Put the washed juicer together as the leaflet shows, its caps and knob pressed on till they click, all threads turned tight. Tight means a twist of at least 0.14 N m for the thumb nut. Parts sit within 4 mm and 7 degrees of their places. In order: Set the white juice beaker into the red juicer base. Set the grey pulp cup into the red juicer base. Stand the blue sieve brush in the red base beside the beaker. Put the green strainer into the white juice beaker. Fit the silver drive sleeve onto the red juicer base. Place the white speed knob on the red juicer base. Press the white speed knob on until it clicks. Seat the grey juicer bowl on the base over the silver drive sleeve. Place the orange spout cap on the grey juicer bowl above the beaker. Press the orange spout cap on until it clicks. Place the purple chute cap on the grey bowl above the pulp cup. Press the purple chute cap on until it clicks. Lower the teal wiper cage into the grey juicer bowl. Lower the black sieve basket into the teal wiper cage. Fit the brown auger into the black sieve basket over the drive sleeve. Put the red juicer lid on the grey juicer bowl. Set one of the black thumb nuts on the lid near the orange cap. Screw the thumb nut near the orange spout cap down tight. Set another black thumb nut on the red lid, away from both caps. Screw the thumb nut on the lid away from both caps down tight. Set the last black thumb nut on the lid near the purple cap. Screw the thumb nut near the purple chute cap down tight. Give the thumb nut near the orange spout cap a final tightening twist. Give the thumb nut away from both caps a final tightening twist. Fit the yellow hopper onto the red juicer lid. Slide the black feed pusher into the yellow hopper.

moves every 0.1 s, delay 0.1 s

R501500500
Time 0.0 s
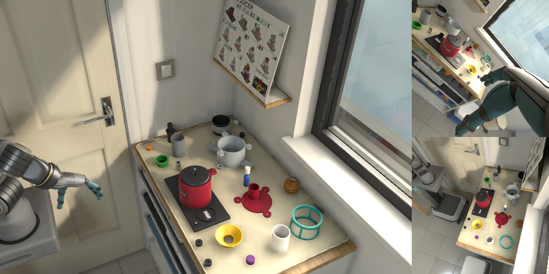C538 R418696431500600500591500541080t513490603i518589604m503590605e337666466

B503500500
B511499501
B523497502
B535495503
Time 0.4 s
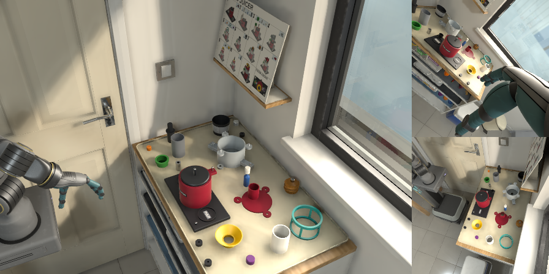C538 R420695432501600500591500541080t513490603i518589604m503590605e339666467

B545494504
B553493505
B560493505
B565492506
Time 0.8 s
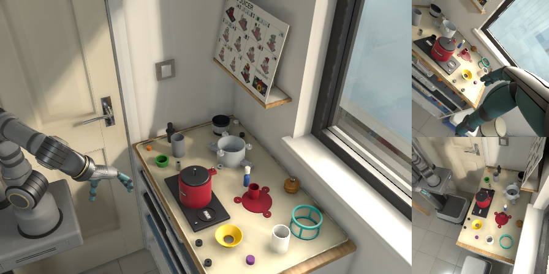C538 R437696438500600500591500542080t513490603i518589604m503590605e356666472

B567492506
B567492506
B566492506
B562492505
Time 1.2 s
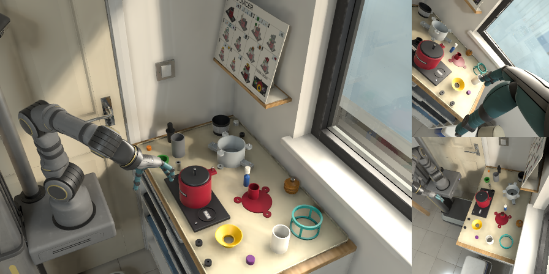C538 R468696450500600500590500544080t513490603i518589604m503590605e383666481

B556493505
B548494504
B538495504
B528496502
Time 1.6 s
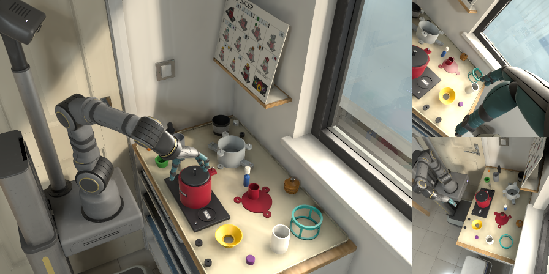C538 R488696458500600500589500545080t513490603i518589604m503590605e406666489

B516498501
hold
hold
hold
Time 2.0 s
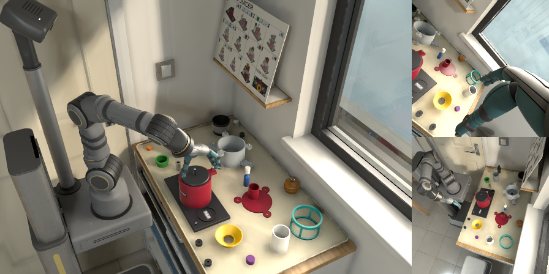C538 R496696461500600500589500546080t513490603i518589604m503590605e413666492

hold
hold
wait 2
R501501500
R501505500e500505500
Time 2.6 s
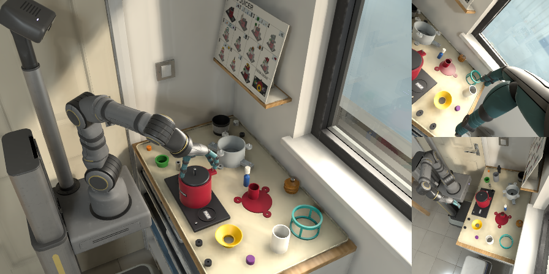C538 R495696461500600500589500546080t513490603i518589604m503590605e413666492

R501511500e500512500
R501519500e500520500
R501526501e499524500
R501532501e498525500
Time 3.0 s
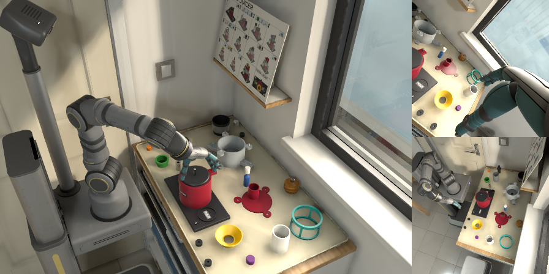C538 R495699461500600500589500546080t513490603i518589604m503590605e413670492

R501530500e499525500
R501526500e500525500
R501524500e500525500
R501524501e500525500
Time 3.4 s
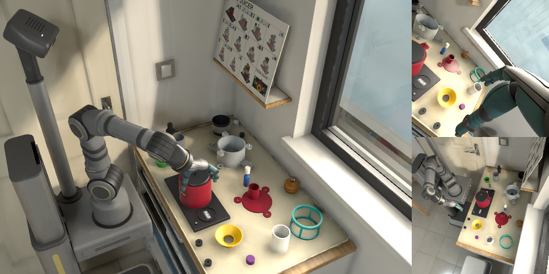C538 R495709461500600500589500546080t513490603i518589604m503590605e413679492

R501524500e500525500
R501524500e500525500
R501525500e500525500
R501525500e500525500
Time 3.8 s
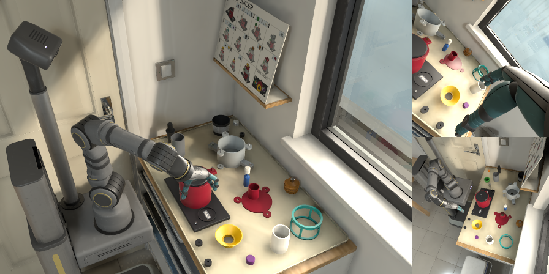C538 R495718461500600500589500546080t513490603i518589604m503590605e413688492

R500525500e500525501
R500524500e500525501
R501522501e501525500
R501516501e502523499
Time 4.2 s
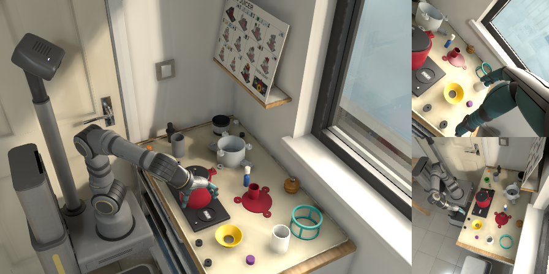C538 R495728461500600500589500546080t513490603i518589604m503590605e413697492

hold
hold
R501501500
hold
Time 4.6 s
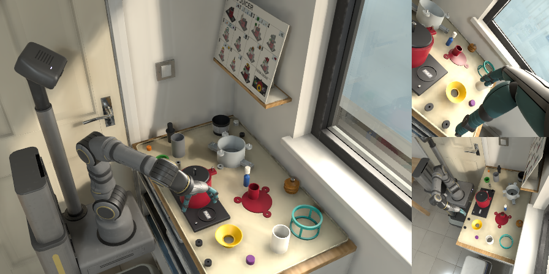C538 R495732461500600500589500546080t513490603i518589604m503590605e413703492

hold
hold
R518506504500501500500t500502501i500498501m500498500
R536512508500503500500t500505501i500495501m500495500
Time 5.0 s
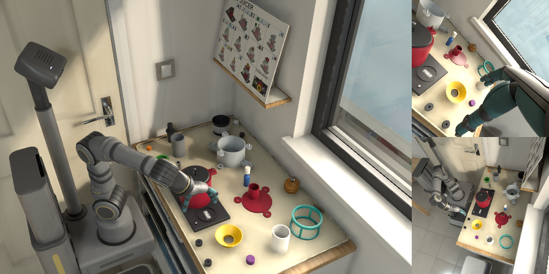C538 R496732461500600500589500546080t513490603i518589604m503590605e413703492

R553517512500504500500
R559519514500505500500m500499500
R562520514500505500500t500512502i500494502m500497501
R563522512500505500500t500501500i500499500m500498500
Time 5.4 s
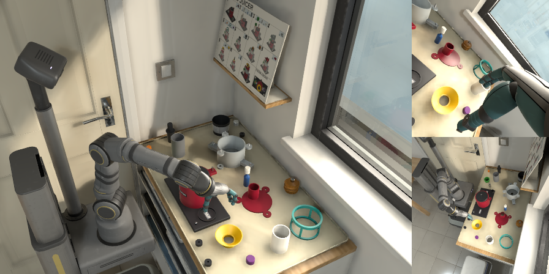C538 R513738465500600500591500541077t513495604i518584605m503586605e423703491

R563525508500505499500t500508501i500495501m500497500
R562529505500505499500t500514501i500490501m500495500
R561532502500505499500t501524500i500486500m500492500
R559534500500504499500t500493499i500507498m500501500
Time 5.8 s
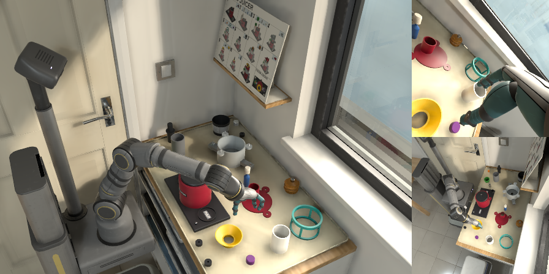C538 R533746468499600500593501536064t513503606i518576608m503582605e441708491

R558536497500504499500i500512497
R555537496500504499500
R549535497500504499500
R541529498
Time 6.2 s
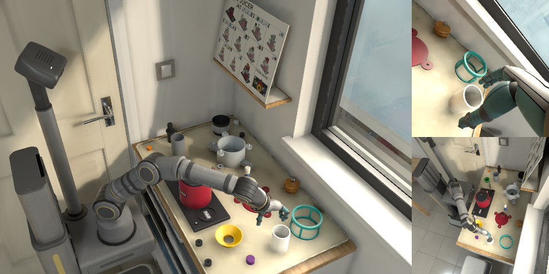C538 R556760467499600500595501531072t513498605i518582606m503583606e459720488

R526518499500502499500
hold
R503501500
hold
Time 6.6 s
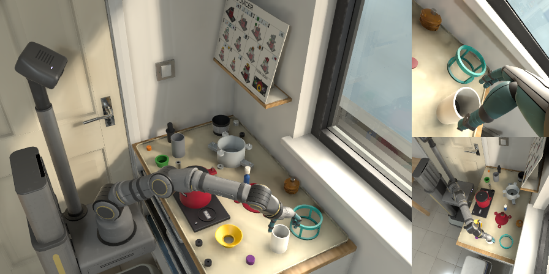C538 R564766467500600501596500529074t513496605i518583605m503583605e468731484

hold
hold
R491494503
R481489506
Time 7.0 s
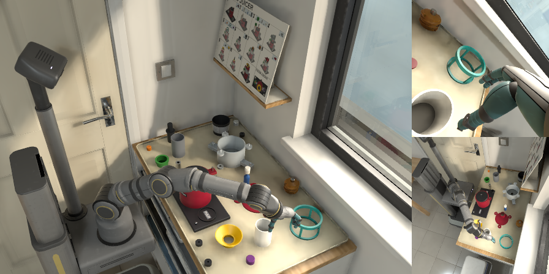C538 R564766467500600500596500529074t513496605i518583605m503583605e468731484

R471488512
R467493516
R471503515
R479511511
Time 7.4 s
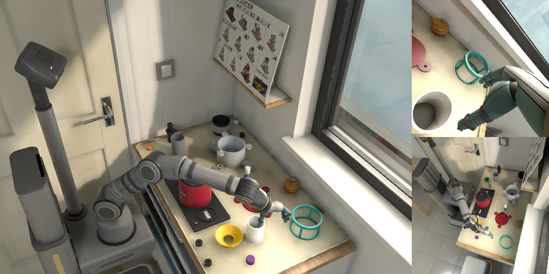C538 R555763471501600500596499529074t513496605i518583605m503583605e459720489

R490511506
hold
hold
R500500500
